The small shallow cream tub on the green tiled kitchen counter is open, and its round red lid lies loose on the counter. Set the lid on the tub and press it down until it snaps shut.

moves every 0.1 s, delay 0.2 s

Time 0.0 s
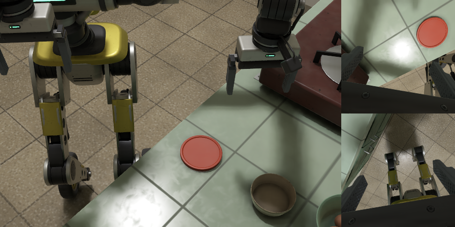C549 R435623381500600500400500495110e364580388 L545646390500600500400500494110e558617456

hold
L497505500498500500500
L494512499495501500500
L490522499491501500500
L485530498487501500500e498529521
L482535498484501500500e495527527
L482537498483501499500
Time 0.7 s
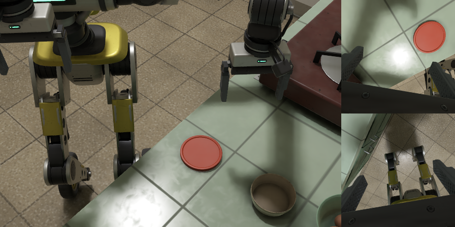C549 R435623381500600500400500495110e364580388 L541653389500599490400500495110e558623459

L478538498484501500500
L473539499486502500500e492515528
L470534501490501500500e496499518
L469527503495500500500e502486505
L472520503e505482493
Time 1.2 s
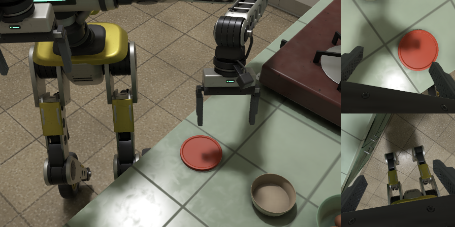C549 R435623381500600500400500495110e364580388 L529674389501593462400500498110e554636474

L478515502499501501500e504485490
L487509501e503489494
L495504501e501494497
Le500499500
hold
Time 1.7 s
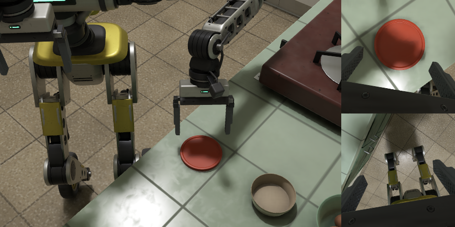C549 R435623381500600500400500495110e364580388 L517682389501591459400500498110e556629473

hold
L500501499
L500510493
L499519487501499499500e506486475
L499520485e506485473
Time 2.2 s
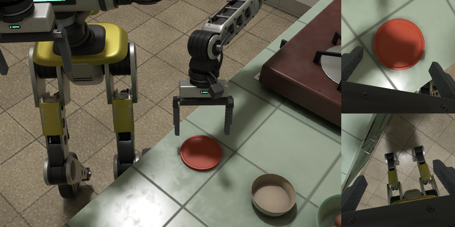C549 R435623381500600500400500495110e364580388 L517684388500591459400500498110e556627471

L499515486500500500500
L500511490
L500509494
L500505497
L500502499
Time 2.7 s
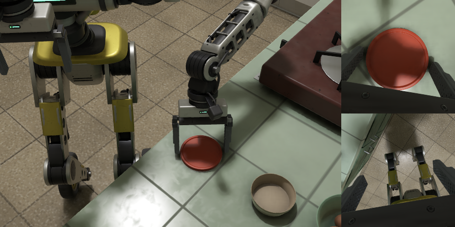C549 R435623381500600500400500495110e364580388 L517692382501591460400500498110e558623460

hold
hold
L500500500500500500478
hold
hold
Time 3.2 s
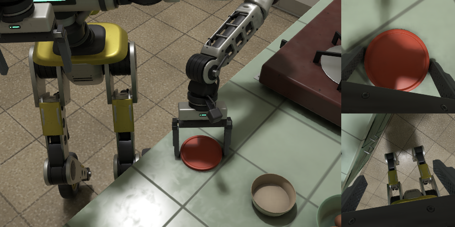C549 R435623381500600500400500495110e364580388 L517693382501591460400500498110e558623459

hold
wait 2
L507491495500497500500
L514481489500494500500
L521473483500491500500
L527470477500488500500
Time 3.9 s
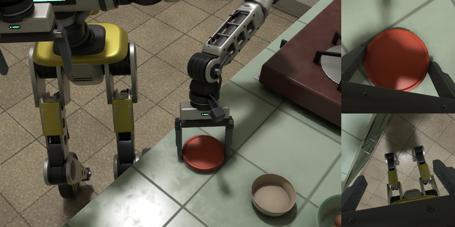C549 R435623381500600500400500495110e364580388 L520689379503591460400500493105e558622460

L533477472500486500500
L538488469500484500500
L540496468500482500500
L539499468500482500500
L537502470499484499500
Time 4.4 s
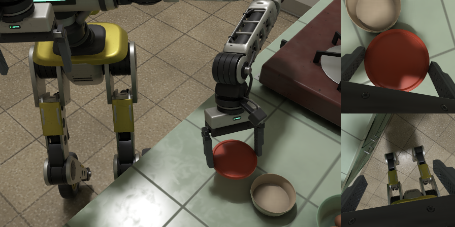C549 R435623381500600500400500495110e364580388 L537679366512592462405500469105e558620454

L533505473499486499500
L526506479500489499500
L518505485500492500500
L509503493499495500500
L503501498
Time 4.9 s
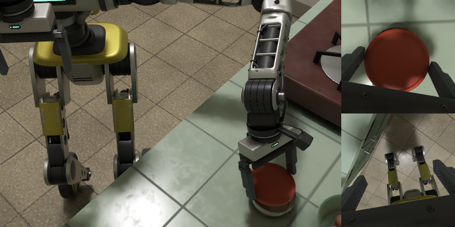C549 R435623381500600500400500495110e364580388 L555681351522592467417500444105e556617439

hold
hold
L500503500
L499506499
L499507498
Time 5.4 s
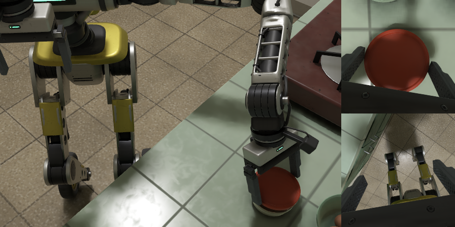C549 R435623381500600500400500495110e364580388 L556681351523591466418500443105e556617439

L500508499
L500508500
L500508500
L500508500
L500509501e499499498
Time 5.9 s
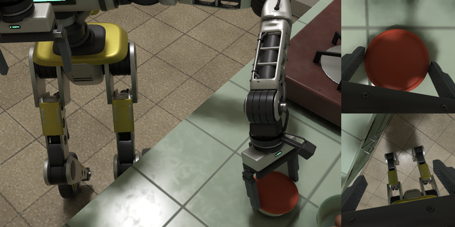C549 R435623381500600500400500495110e364580388 L555686350523591466418500443105e555618437

L500512501501500500500e499499497
L500514501e499500497
hold
hold
L500508501
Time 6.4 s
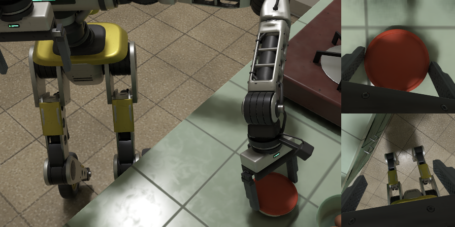C549 R434622381500600500400500495110e364579388 L555686350524591466418500443105e555617437

L500502501
L500497501
L500493501
L500492500
hold
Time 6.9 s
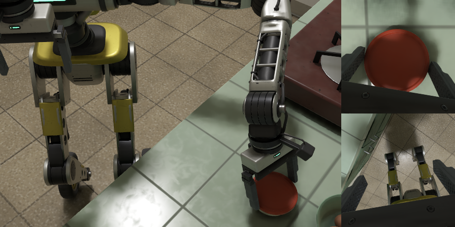C549 R435623381500600500400500495110e364580388 L555685350524591467418501443105e555617437

hold
hold
L500504500
L500508500
L500507500
L500503500500500500510
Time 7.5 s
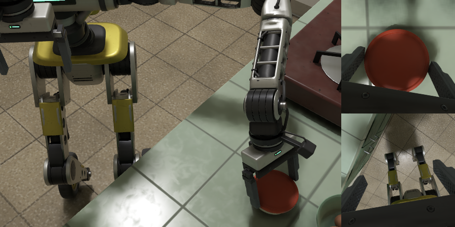C549 R435623381500600500400500495110e364580388 L555685350523591467418500443105e555617437

hold
hold
hold
L500498500
L500490500
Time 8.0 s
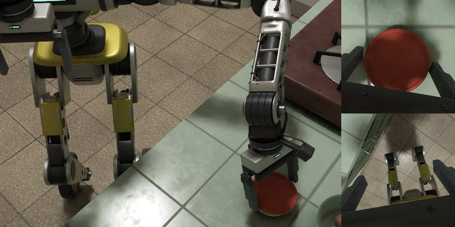C549 R435623381500600500400500495110e364580388 L555687350523591467418500443110e555617437

L500479501
L497468504
L493462509
L490462515
L488466518
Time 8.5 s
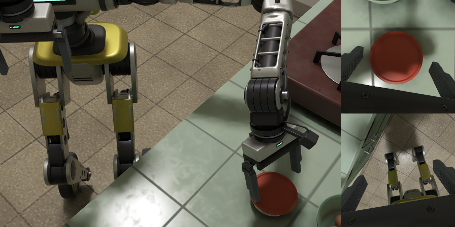C549 R435623381500600500400500495110e364580388 L554676352523591467418500443110e556616439

L490473516
L492481512
L495490506
hold
hold
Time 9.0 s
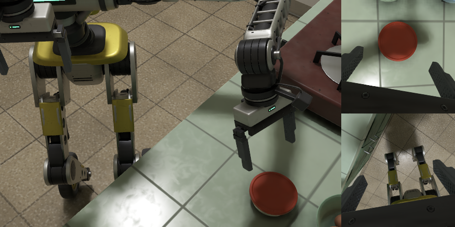C549 R435623381500600500400500495110e364580388 L549661359524591467418500443110e557616446

hold
hold
hold
hold
hold
